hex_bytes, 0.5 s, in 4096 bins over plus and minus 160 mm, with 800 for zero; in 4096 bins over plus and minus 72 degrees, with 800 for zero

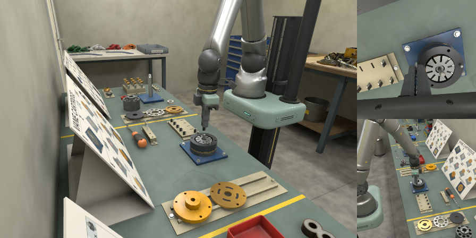R 105 356 736, 0 100 0, 23 0 -97, 2. Base. Camera 447, 1 42 91, 100 -2 0

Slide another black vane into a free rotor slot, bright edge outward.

83BA3B8447FF808890FFF800800800
